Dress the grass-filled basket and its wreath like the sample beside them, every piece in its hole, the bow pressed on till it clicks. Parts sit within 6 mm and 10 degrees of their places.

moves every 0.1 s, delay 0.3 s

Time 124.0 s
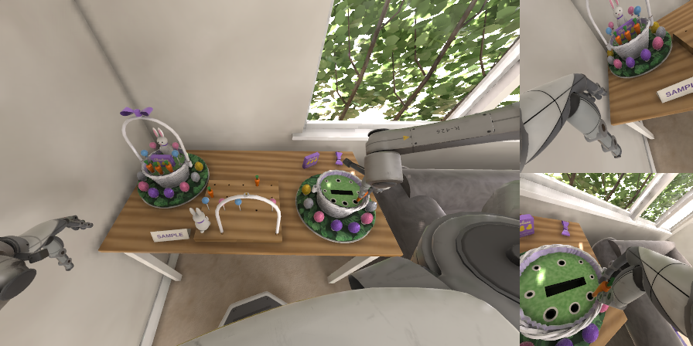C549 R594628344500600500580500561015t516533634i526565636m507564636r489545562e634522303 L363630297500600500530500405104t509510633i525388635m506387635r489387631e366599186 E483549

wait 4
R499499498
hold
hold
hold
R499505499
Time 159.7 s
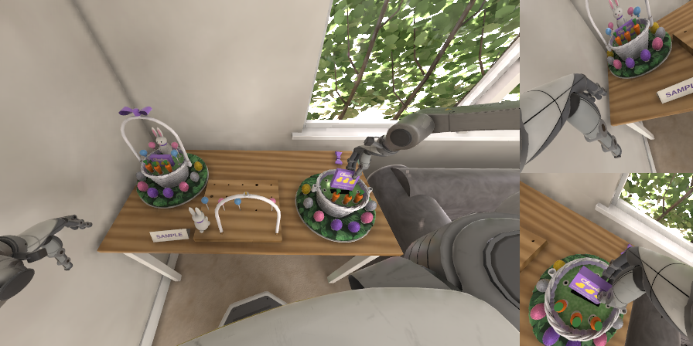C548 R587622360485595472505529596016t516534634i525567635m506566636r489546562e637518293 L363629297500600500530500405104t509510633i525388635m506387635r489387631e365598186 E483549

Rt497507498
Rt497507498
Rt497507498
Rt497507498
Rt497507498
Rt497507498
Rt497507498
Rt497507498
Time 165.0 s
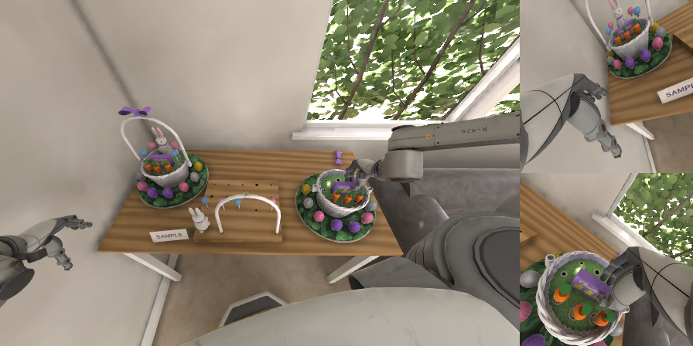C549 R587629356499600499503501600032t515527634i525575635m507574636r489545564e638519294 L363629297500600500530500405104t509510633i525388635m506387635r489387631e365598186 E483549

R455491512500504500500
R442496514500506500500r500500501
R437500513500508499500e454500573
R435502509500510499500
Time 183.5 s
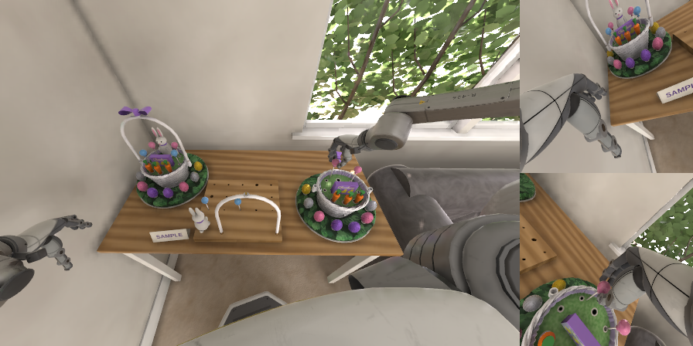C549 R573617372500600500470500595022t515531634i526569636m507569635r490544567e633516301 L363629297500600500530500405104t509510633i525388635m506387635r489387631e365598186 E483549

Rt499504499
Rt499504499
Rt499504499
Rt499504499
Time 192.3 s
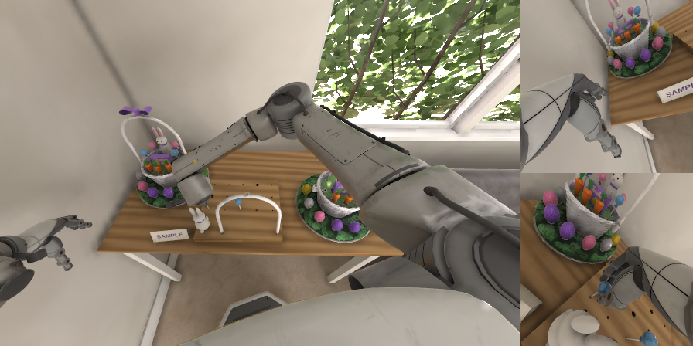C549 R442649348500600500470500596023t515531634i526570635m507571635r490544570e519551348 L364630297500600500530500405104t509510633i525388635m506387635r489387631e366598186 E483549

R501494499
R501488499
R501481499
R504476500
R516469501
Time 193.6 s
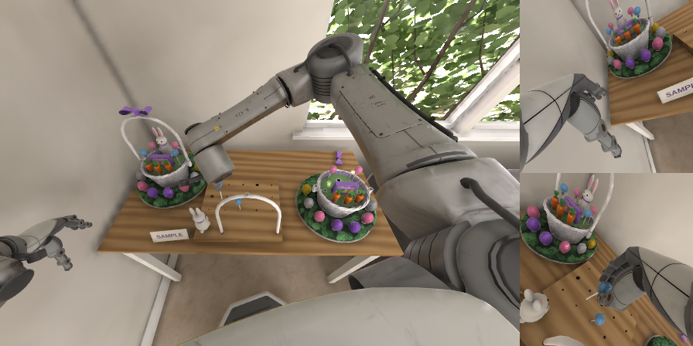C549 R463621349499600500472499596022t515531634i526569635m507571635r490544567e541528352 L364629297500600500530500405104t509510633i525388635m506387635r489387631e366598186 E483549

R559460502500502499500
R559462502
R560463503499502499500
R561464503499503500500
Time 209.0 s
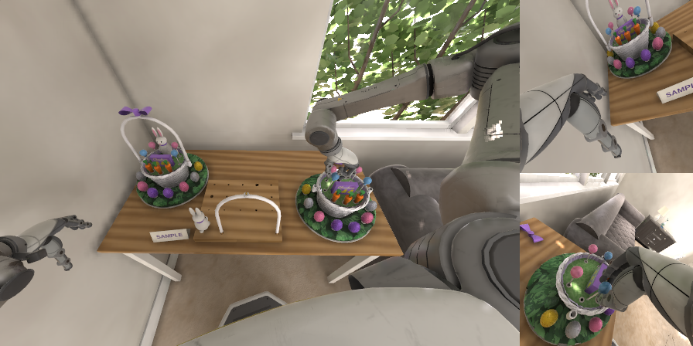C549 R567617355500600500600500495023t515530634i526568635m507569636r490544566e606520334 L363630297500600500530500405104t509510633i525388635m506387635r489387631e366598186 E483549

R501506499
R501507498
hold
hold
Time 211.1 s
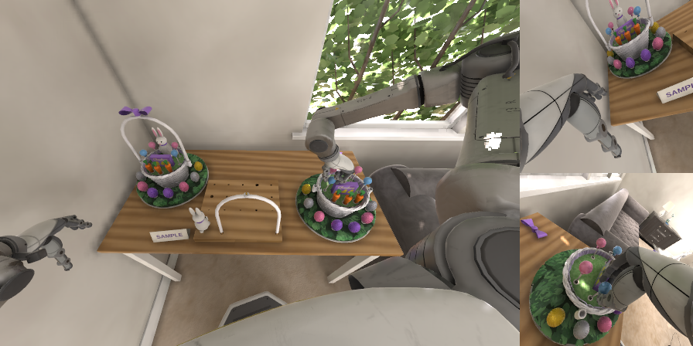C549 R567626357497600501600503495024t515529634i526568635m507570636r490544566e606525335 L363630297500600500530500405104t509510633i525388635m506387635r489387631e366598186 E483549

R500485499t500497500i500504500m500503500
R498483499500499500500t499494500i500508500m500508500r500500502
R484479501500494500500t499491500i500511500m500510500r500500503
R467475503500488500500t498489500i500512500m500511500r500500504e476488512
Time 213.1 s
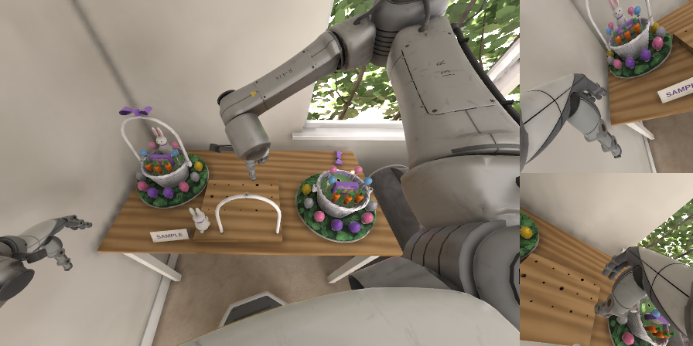C549 R492604351501600499514501599060t512513634i526588635m507589636r490544571e560510348 L363630297500600500530500405104t509510633i525388635m506387635r489387631e366598186 E483549

R451504479500467502500
R451506477500468502500
R449512473500468501500
R449517471500469501500e463515500
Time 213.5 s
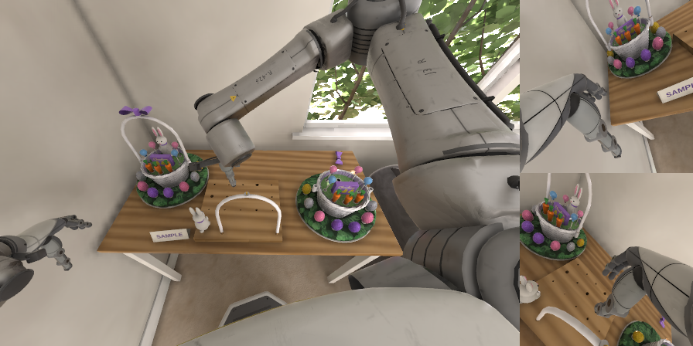C549 R469605343501600500462501593060t512513634i526588635m507589636r490544571e547510348 L363629297500600500530500405104t509510633i525388635m506387635r489387631e366598186 E483549

R456525472500474501500e464520500
R467529476500480502500e471524501
R481531484499487502500
R492527491499492502500
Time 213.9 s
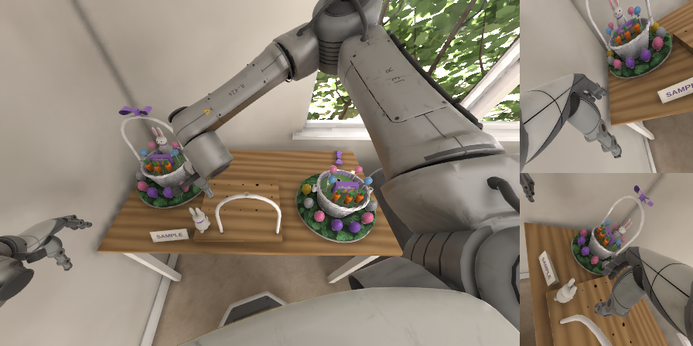C549 R451611332501600501430501571060t512513634i526588635m507589636r490544571e536513348 L363629297500600500530500405104t509510633i525388635m506387635r489387631e366598186 E483549

R499517497
hold
hold
hold
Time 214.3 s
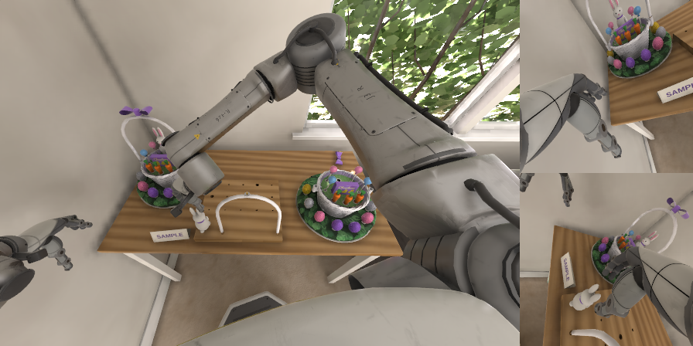C549 R443623326500600500418500558060t512513634i526588635m507589636r490544571e527523348 L364630297500600500530500405104t509510633i525388635m506387635r489387631e366598186 E483549

hold
hold
hold
hold
hold
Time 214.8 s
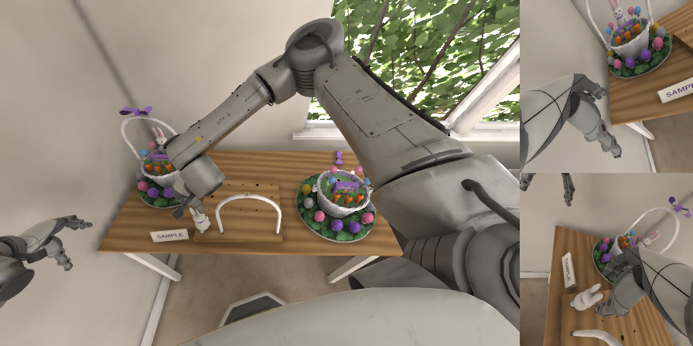C549 R443623327500600500418500558060t512513634i526588635m507589636r490544571e527524349 L364630297500600500530500405104t509510633i525388635m506387635r489387631e366598186 E483549

R502499500
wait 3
R501513499
R501528500
R501537500
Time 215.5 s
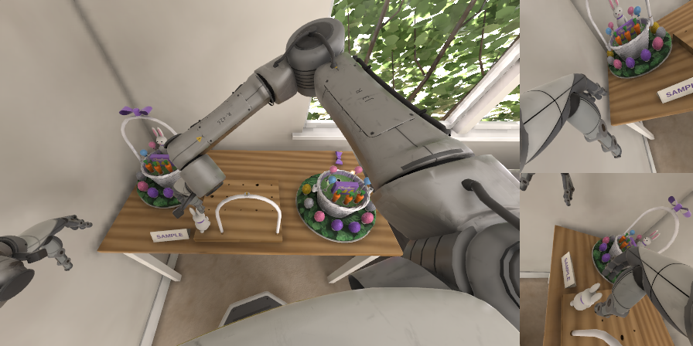C549 R443623327500600500419500558060t512513634i526588635m507589636r490544571e527524349 L364630297500600500530500405104t509510633i525388635m506387635r489387631e366598186 E483549

R500537500
R501533499
R502526499
R502514499
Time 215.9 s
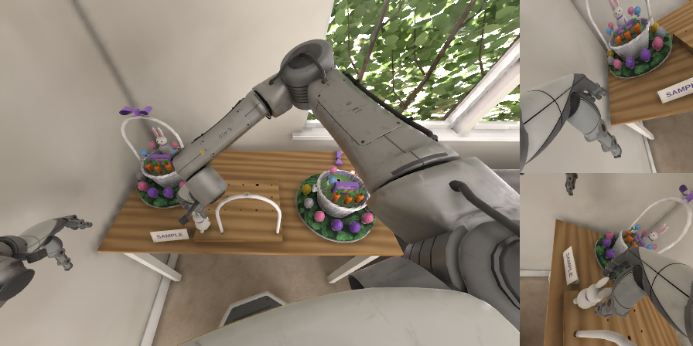C549 R443635327500600500418500558060t512513634i526588635m507589636r490544571e526532350 L364630297500600500530500405104t509510633i525388635m506387635r489387631e366598186 E483549

hold
hold
hold
Rt501505500i500496500m500496500
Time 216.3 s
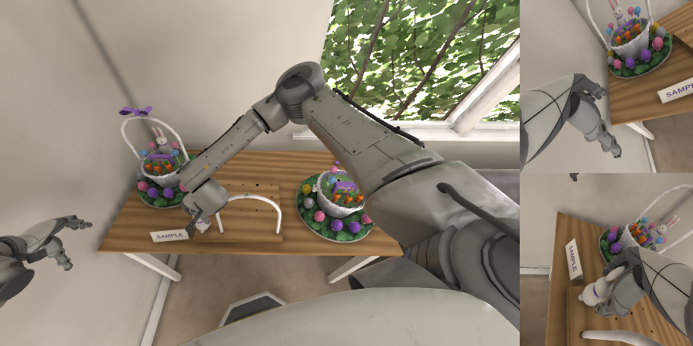C549 R443644327500600500419500558060t512513634i526588635m507589636r490544571e524542350 L364630297500600500530500405104t509510633i525388635m506387635r489387631e366598186 E483549

Rt501508500i500493500m500492500
R501499499t502510500i500490500m500490500
Rt502511500i500490500m500489500
Rt501509500i500495500m500494500
Rt500503500i500495500m500495500
Ri500498500m500498499
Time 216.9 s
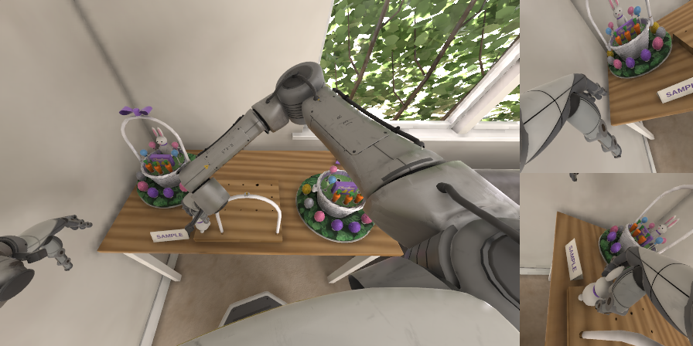C549 R443644327500600500419500558046t513520634i526582635m507581636r490544571e524542350 L364630297500600500530500405104t509510633i525388635m506387635r489387631e366598186 E483549

Rt500503499i499497500m500496499r500500498
Rt500505499m500498499r500500497
Rt501507499i500497499m500496499r500500497
Rt500506499r500500497
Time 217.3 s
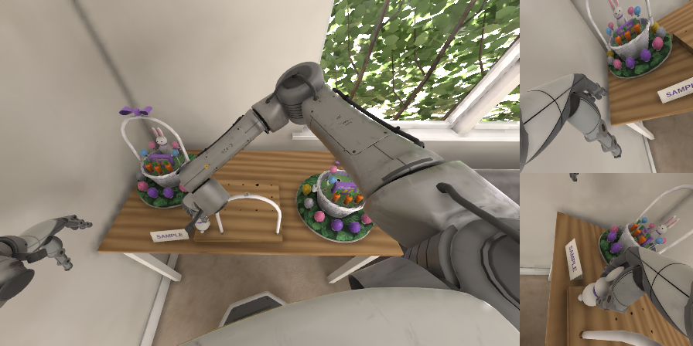C549 R443644327500600500419500558035t514524635i526576636m507575636r490544571e524542350 L364630297500600500530500405104t509510633i525388635m506387635r489387631e366598186 E483549

Rt500506499r500500497
Rt500506499
R501496499t500506499r500501498
R501490499
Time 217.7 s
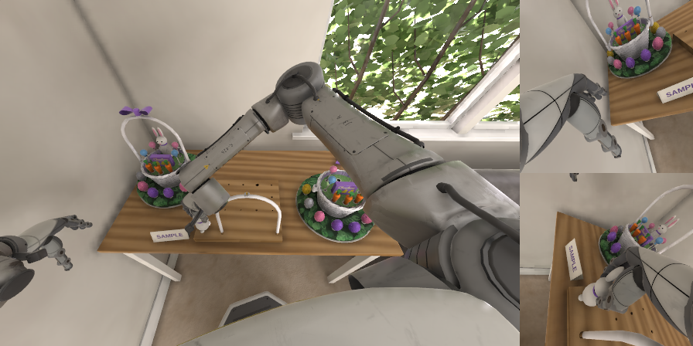C549 R443644327500600500419500558034t514525634i526575635m507575636r490544567e524542350 L364630297500600500530500405104t509510633i525388635m506387635r489387631e366598186 E483549

R501484500
R501479500
R507472504500503500500
R517464511500508500500
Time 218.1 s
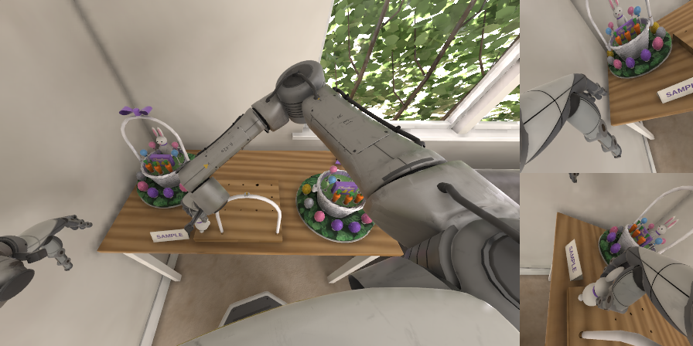C549 R443642327500600500419500558034t514525634i526575635m507575636r490545565e524540350 L364630297500600500530500405104t509510633i525388635m506387635r489387631e366598186 E483549

R529459520500515500500
R539457525500521499500e534465502
R545458528500525499500e537465500
R548459528500529500500e536467497
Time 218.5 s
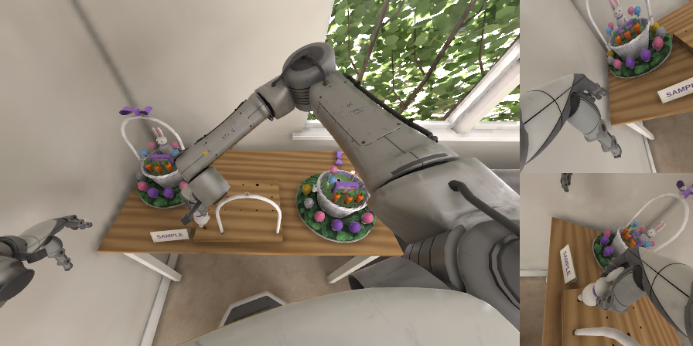C549 R446631329500600500422500562034t514525634i526575635m507575636r490545565e529532350 L364630297500600500530500405104t509510633i525388635m506387635r489387631e367598186 E483549

R550461527500531500500e536470495
R550462525500533499500e534475494
R550465523500534499500e532478493
R550468521500534499500
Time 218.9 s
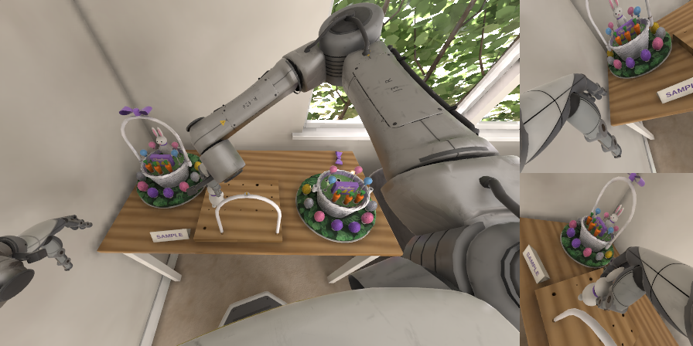C549 R462614340499600500447499585034t514525634i526575635m507575636r490545565e543518350 L364630297500600500530500405104t509510633i525388635m506387635r489387631e366598186 E483549

R550470521500534499500
R549472519500534499500
R549474518500534499500
R549475517500535499500
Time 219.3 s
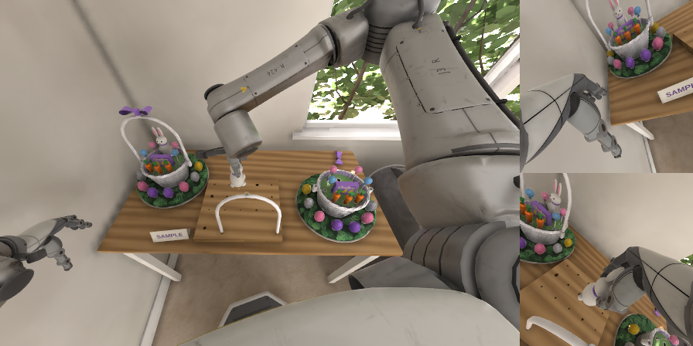C549 R482600350499600500491500600034t514525634i526575635m507575636r490545565e558508348 L363629297500600500530500405104t509510633i525388635m506387635r489387631e366598186 E483549

R549477515500534499500
R550478514500534499500e524491490
R551480514499534499500
R552482513499535499500
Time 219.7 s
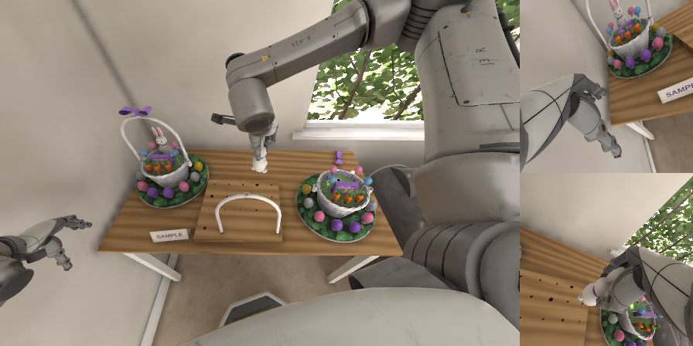C549 R501589358499600500538500593034t514525634i526575635m507575636r490545565e570503344 L363629297500600500530500405104t509510633i525388635m506387635r489387631e366598186 E483549

R554484512500535499500
R555486512500534499500e527499488
R557488510500534499500e524492484
R559491509500534499500e525495484
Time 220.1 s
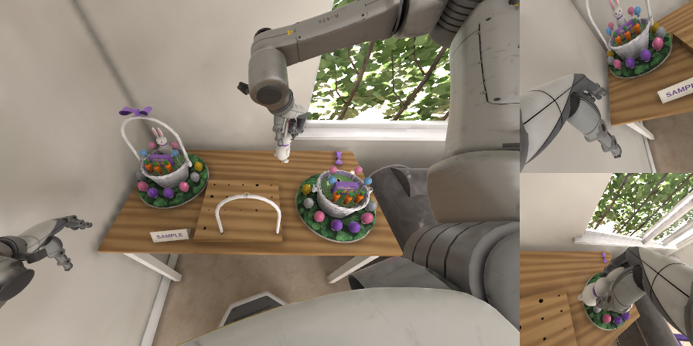C549 R521581364499600500577501564034t514525634i526575635m507575636r490545565e582501339 L363630297500600500530500405104t509510633i525388635m506387635r489387631e366598186 E483549

R561497508500534499500e524497484
R563504507500534499500e525501485
R563513505500534499500e525509488
R561524503500533499500e526517491
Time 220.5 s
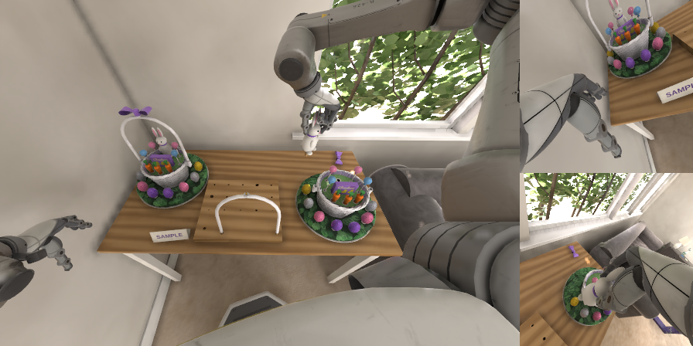C549 R544576368499600500598501521034t514525634i526575635m507575636r490545565e594499333 L363630297500600500530500405104t509510633i525388635m506387635r489387631e366598186 E483549

R555536501500531499500e520521496
R545547499500528500500
R531552498500523500500
R519551498500519500500
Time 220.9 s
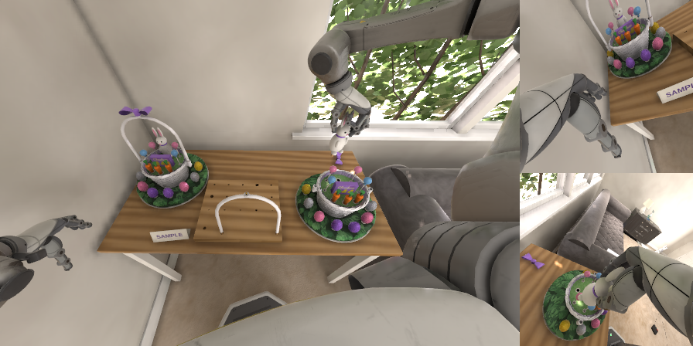C549 R569581371500600500596500474034t514525634i526575635m507575636r490545565e605502327 L363630297500600500530500405104t509510633i525388635m506387635r489387631e366598186 E483549

R509543499500513499500
R504532499501508500500
R501519498
hold
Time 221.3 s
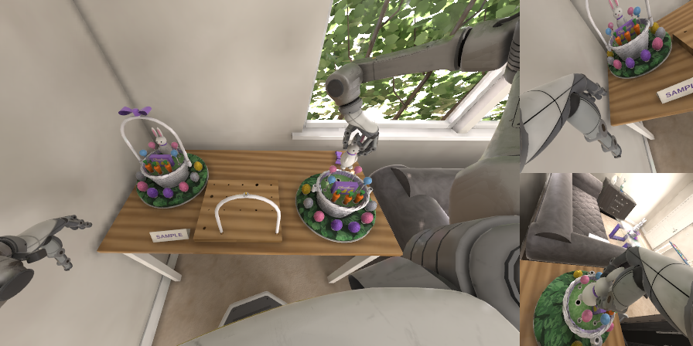C549 R583602371500600500581500442034t514525634i526575635m507575636r490545565e609512329 L363629297500600500530500405104t509510633i525388635m506387635r489387631e365598186 E483549

R500500498500500500500
R500499499
hold
hold
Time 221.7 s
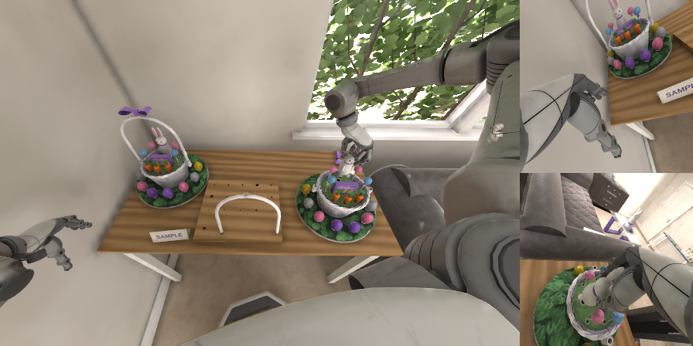C549 R584611371500600500577500436034t514525634i526575635m507575636r490545565e608517331 L363629297500600500530500405104t509510633i525388635m506387635r489387631e366598186 E483549

hold
hold
hold
hold
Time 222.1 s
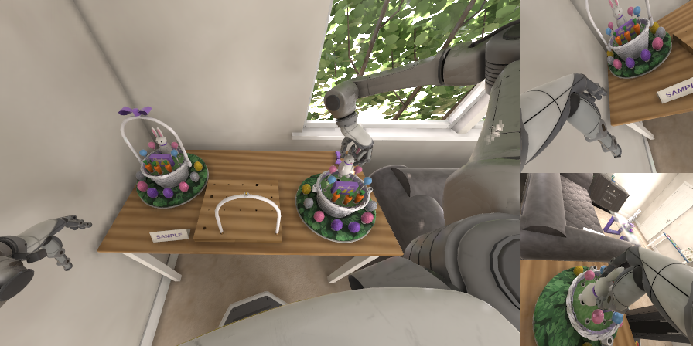C549 R584611371500600500577500436034t514525634i526575635m507575636r490545565e608517331 L363629297500600500530500405104t509510633i525388635m506387635r489387631e366598186 E483549

R499499499
hold
hold
R500499498
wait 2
R500502498500501501500
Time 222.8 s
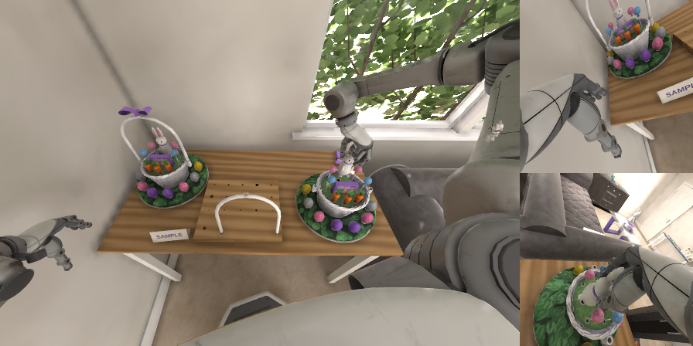C549 R584611371500600500577500436034t514525634i526575635m507575636r490545565e608517331 L363629297500600500530500405104t509510633i525388635m506387635r489387631e366598186 E483549

R499505496
R499507496
R500507498500500501500
R501509499
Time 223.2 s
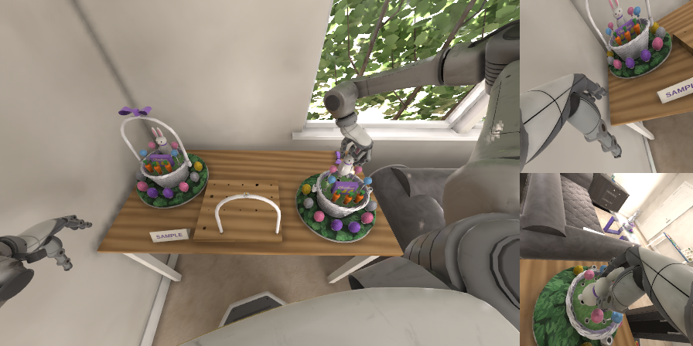C549 R584612371500600500577500436034t514525634i526575635m507575636r490545565e608517331 L363629297500600500530500405104t509510633i525388635m506387635r489387631e366598186 E483549

R501511500
R501511500
R501509500
hold
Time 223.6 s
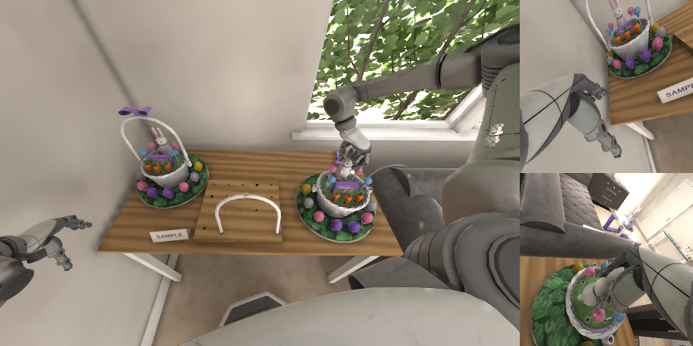C549 R583615370498600500576501435034t514525634i526575635m507575636r490545565e608519332 L363629297500600500530500405104t509510633i525388635m506387635r489387631e366598186 E483549

R501501499
hold
hold
R500499499
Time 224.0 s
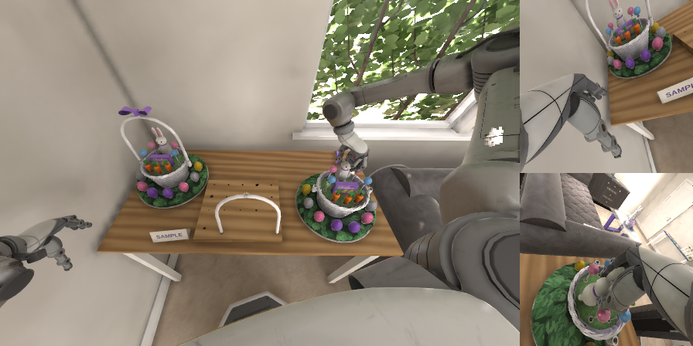C549 R584619370498600500576501435034t514525634i526575635m507575636r490545565e608521333 L363629297500600500530500405104t509510633i525388635m506387635r489387631e366598186 E483549

hold
hold
hold
hold
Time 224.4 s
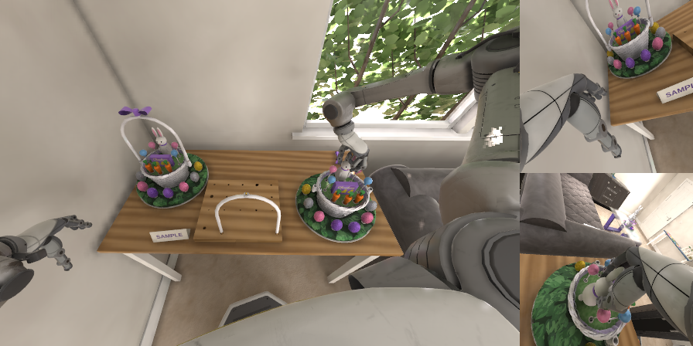C549 R584619370498600500576501435034t514525634i526575635m507575636r490545565e608521333 L363629297500600500530500405104t509510633i525388635m506387635r489387631e366598186 E483549

hold
hold
hold
hold
hold
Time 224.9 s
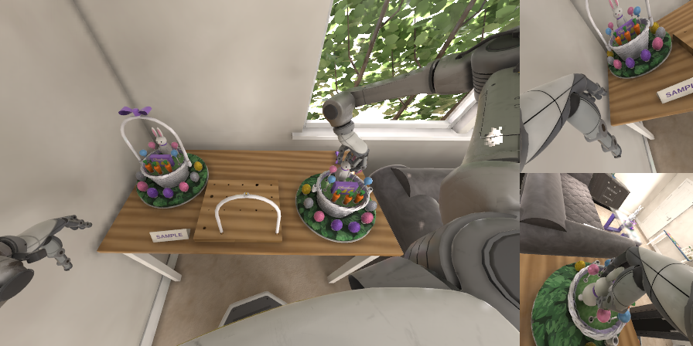C549 R584619370498600500576501435034t514525634i526575635m507575636r490545565e608521333 L363629297500600500530500405104t509510633i525388635m506387635r489387631e366598186 E483549

Ri499497500m499497500
Rt501503500i499499500m500499500
R500500499t500499500i500500499m501500500
Ri501500500m501501500
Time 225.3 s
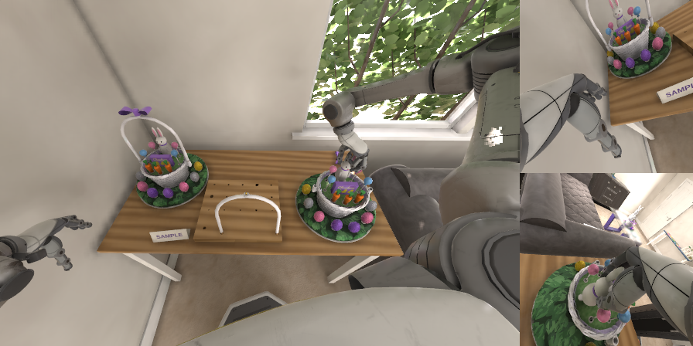C549 R584619370498600500576501435034t514525634i526575635m507575636r490545565e608521333 L363629297500600500530500405104t509510633i525388635m506387635r489387631e366598186 E483549

R500498499t500499500i501501500
R500487499m500501500
R500475499t500499500i500502500m500502500
R501466499t499495500i500505500m499506500r500500501
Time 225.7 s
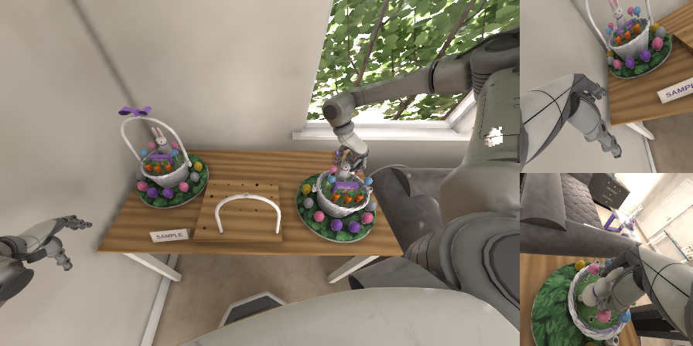C549 R584620370498600500576501435037t514523634i526576635m508576636r490545565e608521333 L363629297500600500530500405104t509510633i525388635m506387635r489387631e366598186 E483549

R501462498t499492499i499509500m499509499r500499503
R500462499t498490499i499511500m499511499r500499505
R500466499t499492500i499509500m500509500r500499505
R500479499m500506500
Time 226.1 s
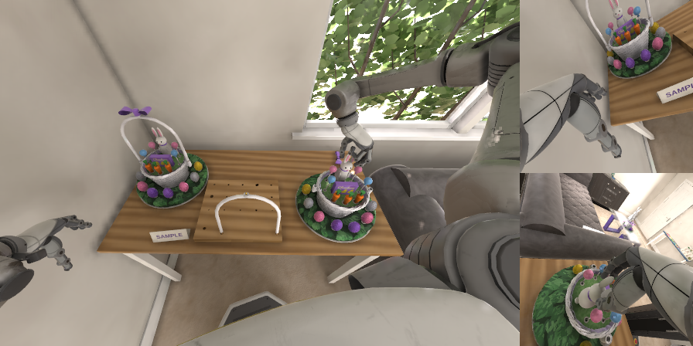C549 R584609370498600500576501435043t514520635i527580635m507580636r490545565e609517330 L363629297500600500530500405104t509510633i525388635m506387635r489387631e366598186 E483549

R500492499
hold
Rr500500501
hold
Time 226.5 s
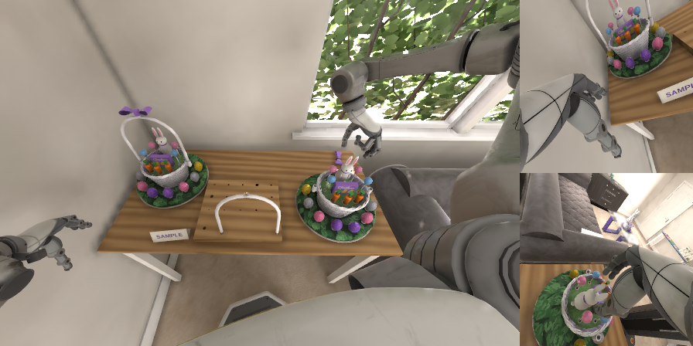C549 R584598370498600500576501435063t512511634i525590635m507590636r490544571e612513327 L363629297500600500530500405104t509510633i525388635m506387635r489387631e366598186 E483549

hold
R500508492502500499500
R499517486504500499500
R499524487506500499500
R500526493506500499500
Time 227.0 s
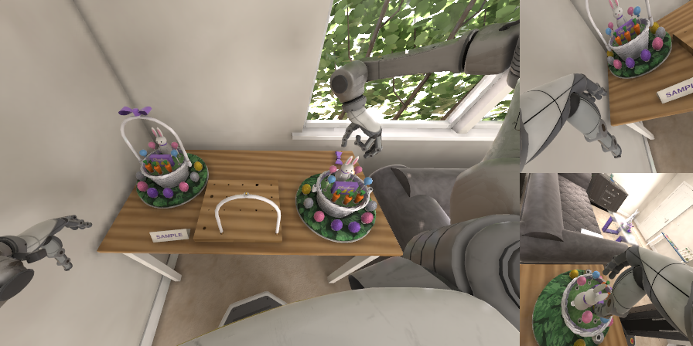C549 R584598370498600500576501435064t512511634i525590635m507591635r490544571e612513327 L363629297500600500530500405104t509510633i525388635m506387635r489387631e366598186 E483549

R500528498505500499500e495507507
R501528500504500499500
R500525502
R500521501
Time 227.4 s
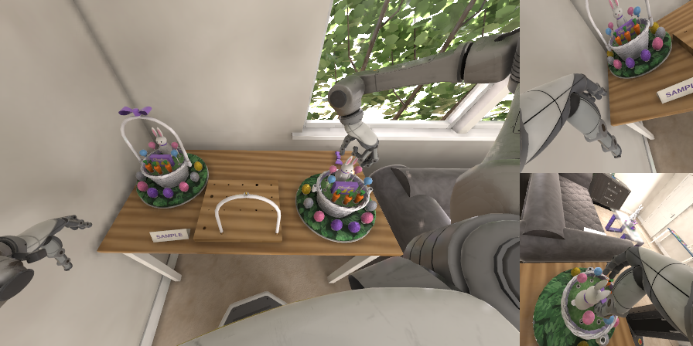C549 R583607367500600507576504436064t512511634i525590635m507591635r490544572e613515327 L363629297500600500530500405104t509510633i525388635m506387635r489387631e366598186 E483549

R501512500
hold
hold
hold
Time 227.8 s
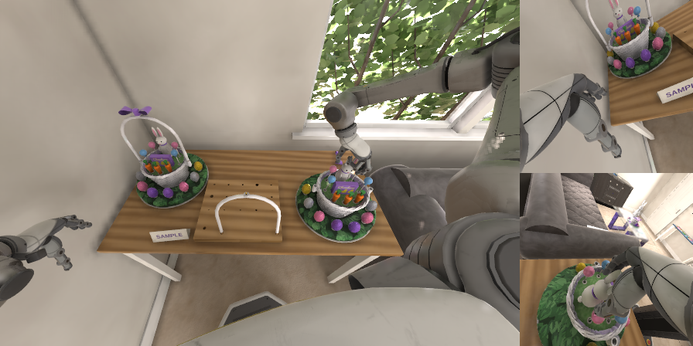C549 R583618367501599510576506436064t512511634i525590635m507591635r490544572e611519330 L363629297500600500530500405104t509510633i525388635m506387635r489387631e366598186 E483549

Rt500501500i500498500m500498500
Rt501504500i500495500m500495500
Rt501508500i500492500m500491500
Rt502510500i500490500m500490500
